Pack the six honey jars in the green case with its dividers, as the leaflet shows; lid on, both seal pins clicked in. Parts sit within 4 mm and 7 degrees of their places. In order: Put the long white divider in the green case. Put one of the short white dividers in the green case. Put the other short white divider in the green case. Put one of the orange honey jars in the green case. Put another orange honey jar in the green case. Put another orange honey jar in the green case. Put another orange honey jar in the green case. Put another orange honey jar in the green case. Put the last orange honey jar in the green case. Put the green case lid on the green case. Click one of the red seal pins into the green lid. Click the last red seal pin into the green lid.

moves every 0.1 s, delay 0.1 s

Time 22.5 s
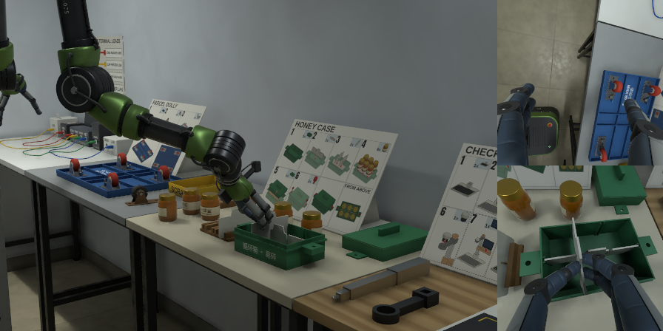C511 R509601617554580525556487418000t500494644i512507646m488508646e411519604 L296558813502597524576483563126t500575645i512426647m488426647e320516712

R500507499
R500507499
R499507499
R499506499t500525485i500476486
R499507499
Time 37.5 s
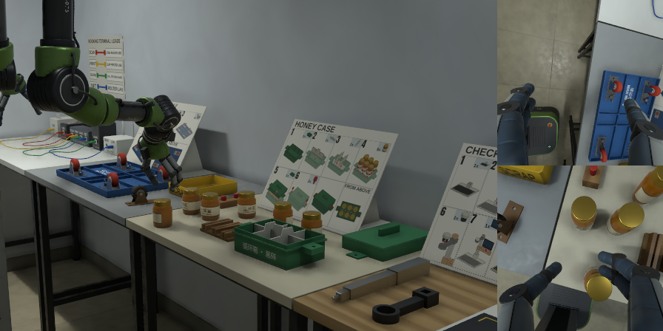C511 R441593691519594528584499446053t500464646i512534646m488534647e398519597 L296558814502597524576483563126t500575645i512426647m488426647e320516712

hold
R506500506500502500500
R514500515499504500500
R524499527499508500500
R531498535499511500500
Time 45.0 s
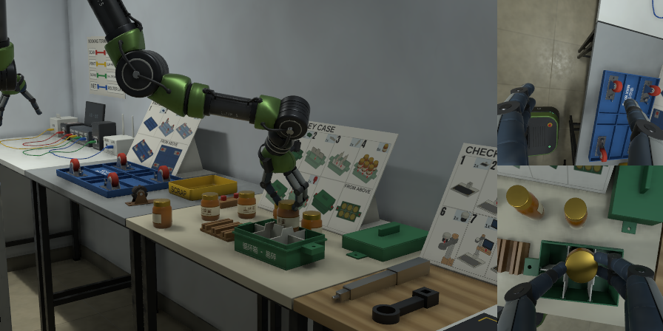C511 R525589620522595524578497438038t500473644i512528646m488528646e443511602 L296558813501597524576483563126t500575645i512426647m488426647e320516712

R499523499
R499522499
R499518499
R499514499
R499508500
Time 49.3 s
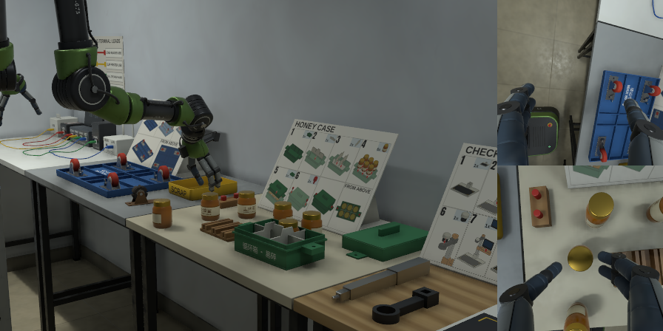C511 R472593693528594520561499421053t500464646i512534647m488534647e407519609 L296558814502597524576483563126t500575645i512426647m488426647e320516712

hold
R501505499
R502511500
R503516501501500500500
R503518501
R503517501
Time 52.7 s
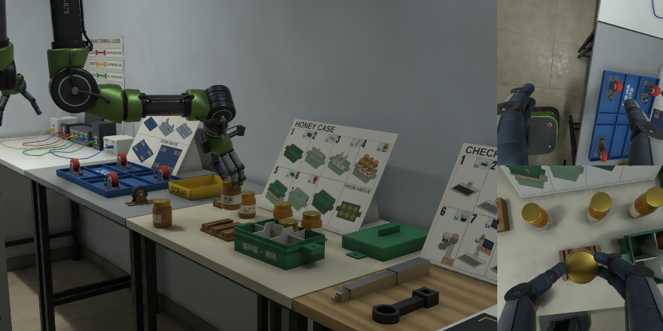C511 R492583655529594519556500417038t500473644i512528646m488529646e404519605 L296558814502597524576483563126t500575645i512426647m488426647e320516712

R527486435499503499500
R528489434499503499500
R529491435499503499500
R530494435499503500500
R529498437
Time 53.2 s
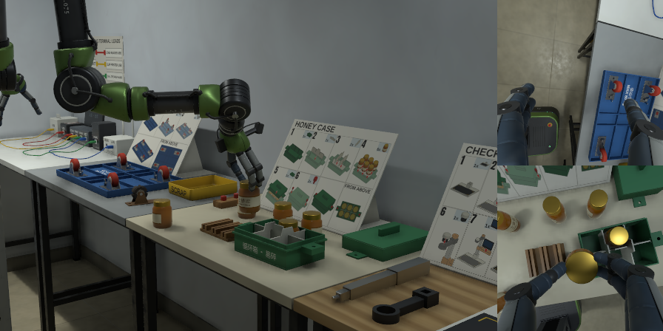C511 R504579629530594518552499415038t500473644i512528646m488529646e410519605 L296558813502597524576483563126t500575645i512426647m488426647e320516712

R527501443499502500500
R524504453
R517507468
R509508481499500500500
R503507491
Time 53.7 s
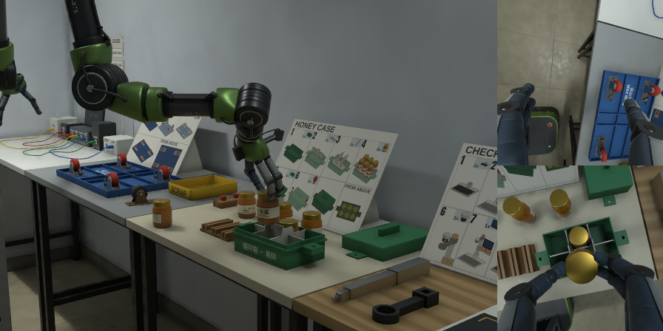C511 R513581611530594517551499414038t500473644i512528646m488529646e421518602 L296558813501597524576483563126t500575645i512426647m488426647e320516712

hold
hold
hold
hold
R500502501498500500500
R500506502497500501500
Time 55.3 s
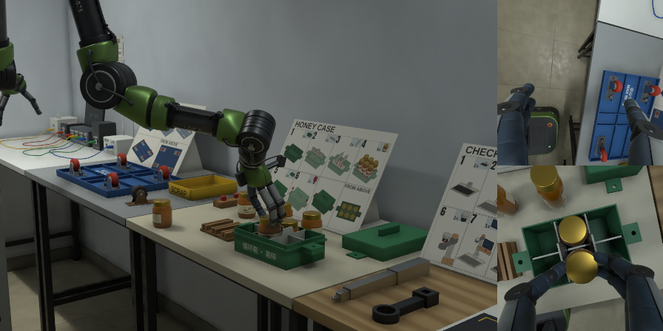C511 R514597611529595514551497414038t500473644i512528646m488529646e426517601 L296558813501597524576483563126t500575645i512426647m488426647e320516712

R499508499
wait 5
R499500500
hold
hold
R499501500t500515496i500487497m500485497
Rt500499500i500499500m500499500
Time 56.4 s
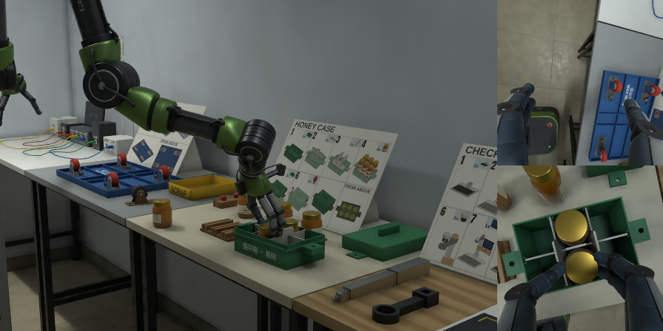C511 R513600611529595514551497414038t500473644i512528646m488529646e426517601 L296558813502597524576483563126t500575645i512426647m488426647e320516712

Rt500498500i500501500m500501500
Rt500497500i500502500m500502500
R499500501t500496500i500503500m500503500
R500499501t500493501i500504500m500504500
R500495500t500491502i500504500
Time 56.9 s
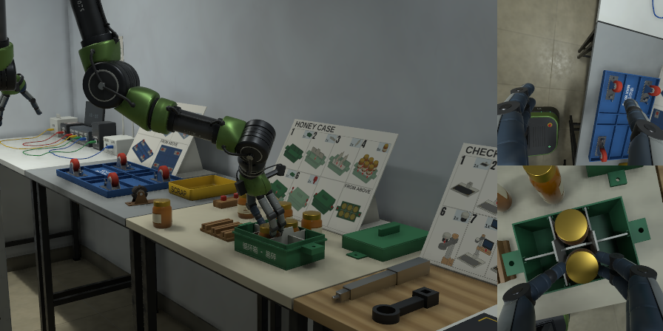C511 R513601611529595514551497414044t500472644i512532647m488533647e426517601 L296558813502597524576483563126t500575645i512426647m488426647e320516712

R500490500t500491502i500502500m500502500
R499486504500501500500t500495501
R499483510500502500500t500499500
R497481523501504500500t500501500
R496480537501506501500m500499500
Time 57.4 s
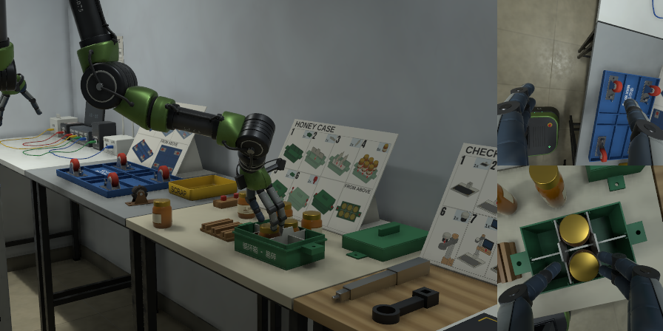C511 R513596613529595513550496413055t500463646i512534647m488535647e423517603 L296558813501597524576483563126t500575645i512426647m488426647e320516712

R494481551501508501500
R491484560501510502500
R488488565501512502500
R486492567501513501500
R484496567501513500500
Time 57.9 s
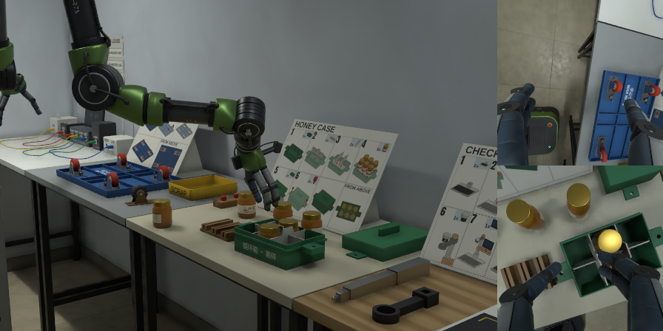C511 R511590633529595510540498408053t500464646i512534647m488535647e417519606 L296558813501597524576483563126t500575645i512426647m488426647e320516712

R483499567502513498500
R483501567502512497500
R484503567502512497500
R485504567502510497500
R487505568502509498500
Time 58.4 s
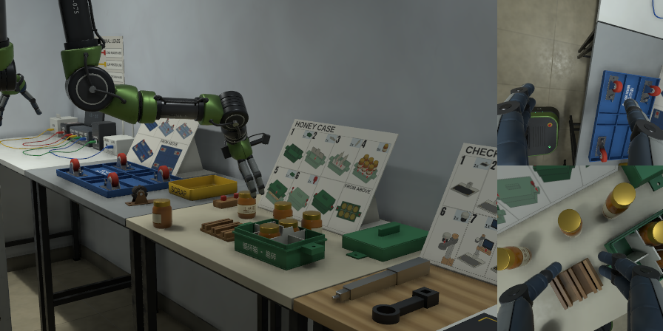C511 R503589664532595504520498402053t500464646i512534647m488535647e412519609 L296558813501597524576483563126t500575645i512426647m488426647e320516712

R488504568502506498500
R489504567501504499500
R490503561
R493503552
R495504536
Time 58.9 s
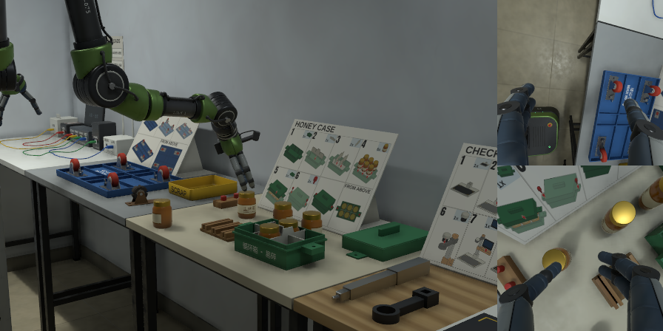C511 R499591692534594502513498401053t500464646i512534647m488535647e419517619 L296558814501597524576483563126t500575645i512426647m488426647e320516712

R497505521
R498504509
R499502503
R500501500501500500500
hold
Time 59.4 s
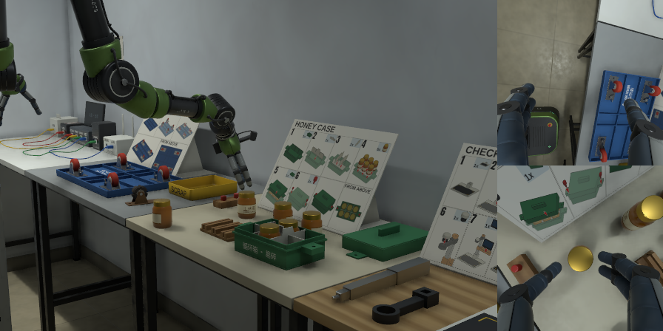C511 R498593700534594503513499401053t500464646i512534647m488535647e421516622 L296558814502597524576483563126t500575645i512426647m488426647e320516712

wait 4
R500499498
hold
R500499498
hold
hold
R501505498
R502510498
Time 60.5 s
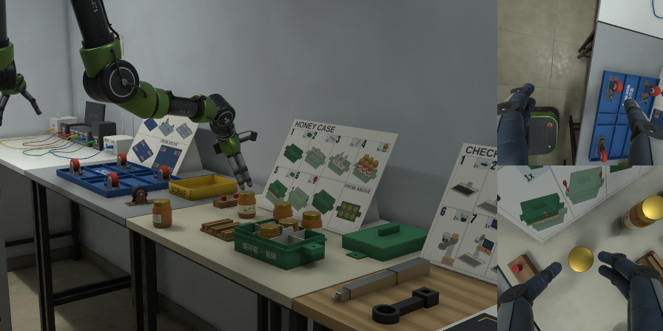C511 R498593699534594503513499401053t500464646i512534647m488535647e422516622 L296558814502597524576483563126t500575645i512426647m488426647e320516712

R503515499
R504517499
R504516500
R503513499
R502508499
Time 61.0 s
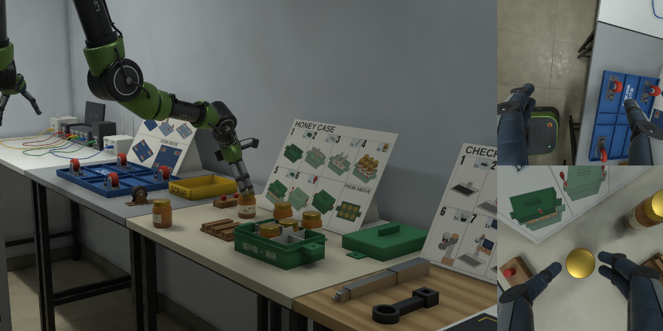C511 R499600700534594503513499401053t500464646i512534647m488535647e424515625 L296558814502597524576483563126t500575645i512426647m488426647e320516712

hold
hold
hold
Rt500504500i500496500m500495500
Rt500505500i500495500
Rt500505500i500495500m500494500
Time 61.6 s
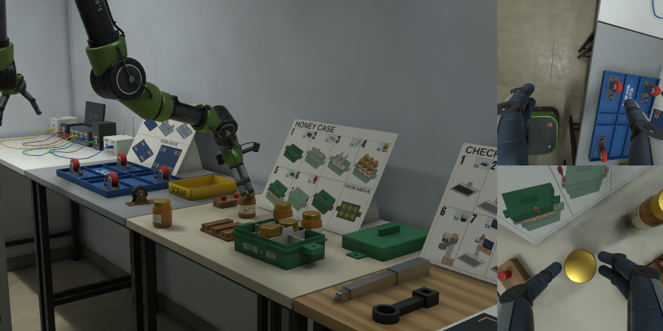C511 R500601700534594503513499401050t500466646i512533647m488533647e425515625 L296558814502597524576483563126t500575645i512426647m488426647e320516712

Rt500506500i500495500m500494500
Rt500506500i500495500m500494500
Rt500501500i500495500m500499500
Rt500502499i500499500m500498499
Rt500514496i500491498m500489497
Rt500526490i500482494m500479493
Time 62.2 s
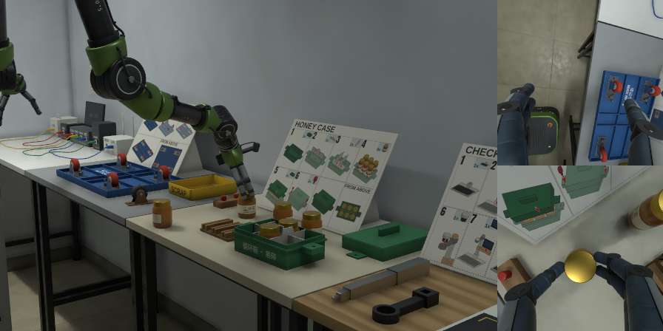C511 R500601699534594503513499401041t500470646i512528647m488528647e425515625 L296558814502597524576483563126t500575645i512426647m488426647e320516712

Rt500533486i500475491m500473491
R499498499
R499494499
R500489497i500475491m500473490
R503485491
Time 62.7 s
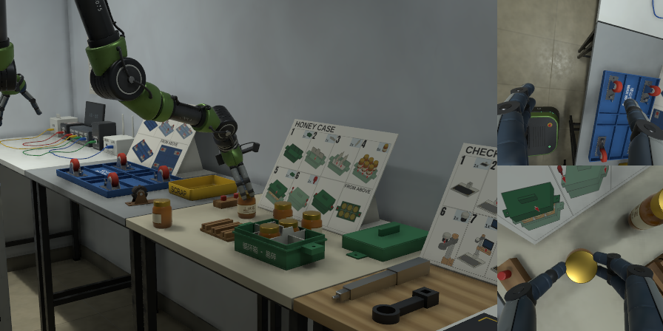C511 R499601700534594503513499401037t500473644i512527646m488528647e424515625 L296558814502597524576483563126t500575645i512426647m488426647e320516712

R506482480500502500500
R509479465500508500500
R511478452500516500500
R512477442500524500500
R513478437500530501500
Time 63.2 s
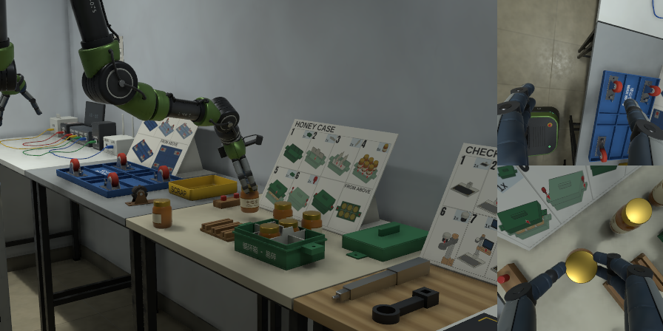C511 R503593688534594500502499400037t500473644i512527646m488528647e418518616 L296558814502597524576483563126t500575645i512426647m488426647e320516712

R513478435500533501500
R513479434499535500500
R513481433499535500500
R514482432498533499500
R515484432498529499500
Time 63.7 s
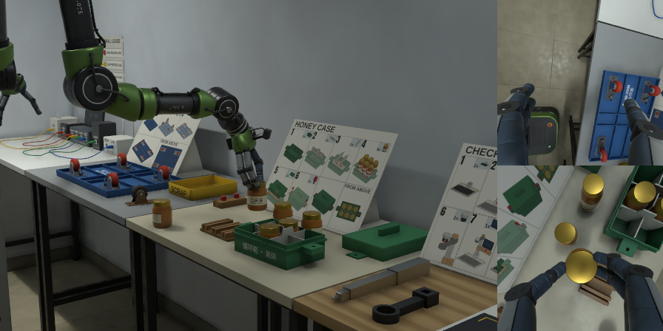C511 R508585660529594485456499410037t500473644i512527646m488528647e410519609 L296558814502597524576483563126t500575645i512426647m488426647e320516712

R515486434498523499500
R514489440499515499500
R513493449
R510499464
R506504479499501500500
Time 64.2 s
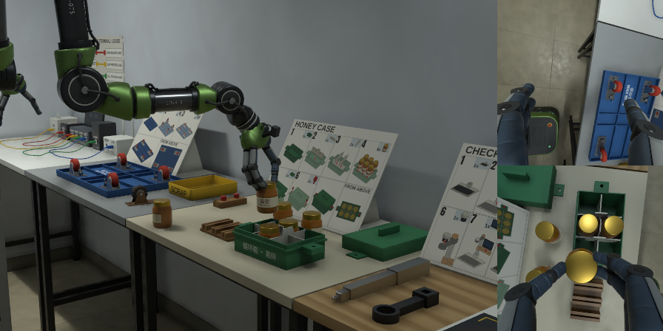C511 R514580636525594477434498424037t500473644i512527646m488528647e408519606 L296558813502597524576483563126t500575645i512426647m488426647e320516712

hold
R501502496t500530488
hold
hold
hold
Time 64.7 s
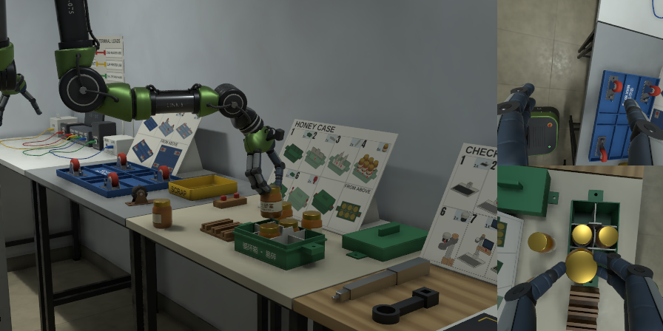C511 R515582632524594476434498425037t500473644i512527646m488528647e408519607 L296558814502597524576483563126t500575645i512426647m488426647e320516712

R500503500500500501500
R500508500501500502500
R500512500
R500514499
R500516499
R500518499
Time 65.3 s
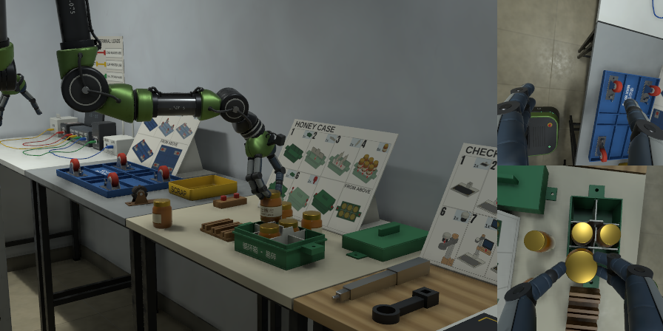C511 R516586632523594476434497425037t500473644i512527646m488528647e410519607 L296558814501597524576483563126t500575645i512426647m488426647e320516712

R499520499
R499522499
R499523499
R500523500
R500519500
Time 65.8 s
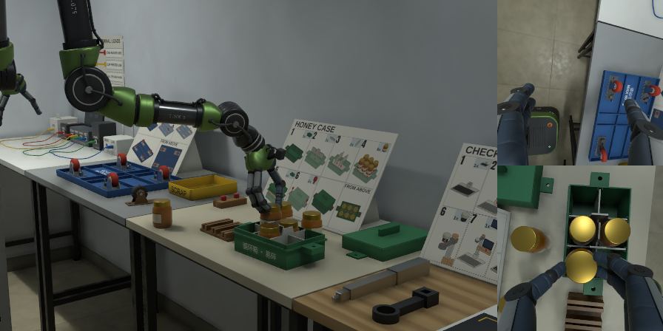C511 R515595632522595476434497425037t500473644i512527646m488528647e412519608 L296558813502597524576483563126t500575645i512426647m488426647e320516712

R500514499
R499508499
hold
hold
hold
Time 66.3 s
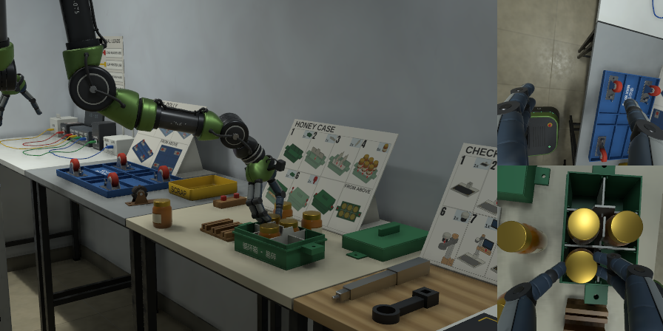C511 R516600632523594476434497425037t500473644i512527646m488528647e413519608 L296558813502597524576483563126t500575645i512426647m488426647e320516712

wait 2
R499501499t500515495i500486496m500486496
Rt500499500i500499500m500499500
Rt500499500i500501500m500501500
Rt500498500i500503500m500503500
R500500499t500497500i500504500m500504500
R500498499t500495500i500506500m500506500
R500494499t500495501m500504500
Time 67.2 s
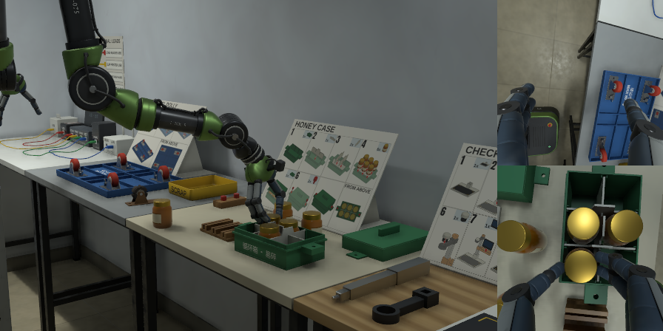C511 R515601632523594476434497425044t500469645i512530647m488531647e413519608 L296558813502597524576483563126t500575645i512426647m488426647e320516712

R499490499i500503500
R496488501
R491488504
R479489510
R467491517500499500500
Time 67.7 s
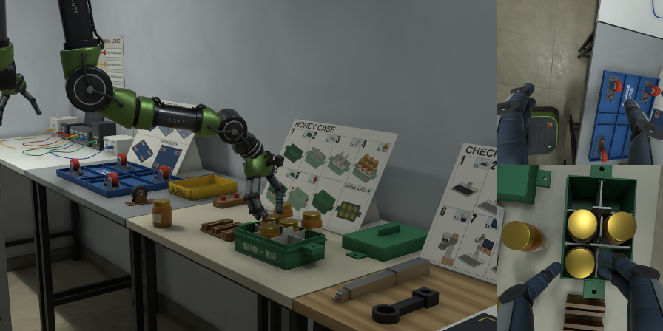C511 R514597633523594476434497425053t500464646i512534647m488534647e410519607 L296558813502597524576483563126t500575645i512426647m488426647e320516712

R455493524500494500500
R447494528500487500500
R443495531500480500500
R442496532500475500500
R442497533500470500500
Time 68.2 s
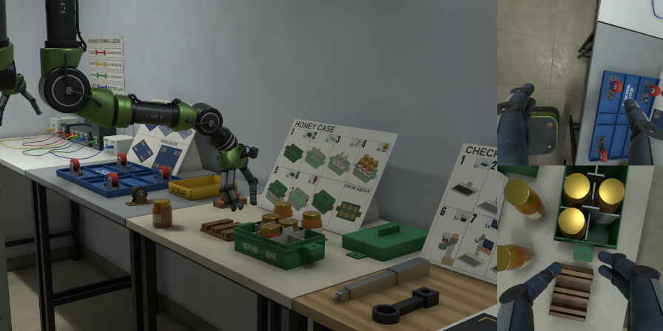C511 R494594644526594480447497416053t500464646i512534647m488534647e395519600 L296558814502597524576483563126t500575645i512426647m488426647e320516712

R442498533501467500500
R441498533501466500500
R441497533502465500500
R441497533502466500500
R441497533502467500500
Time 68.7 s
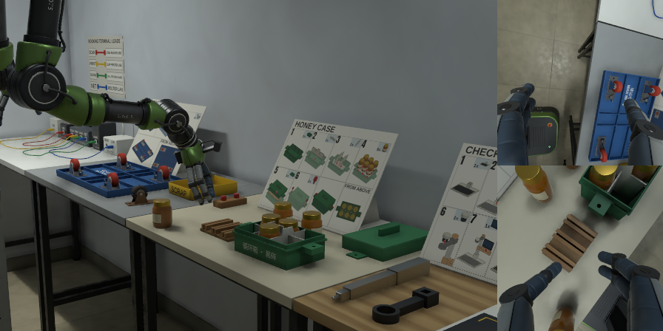C511 R470593659534594494490497401053t500464646i512534647m488534647e386516589 L296558814502597524576483563126t500575645i512426647m488426647e320516712

R441497532502470500500
R442497531502474500500
R447497528502482501500
R454499523501489501500
R467502516
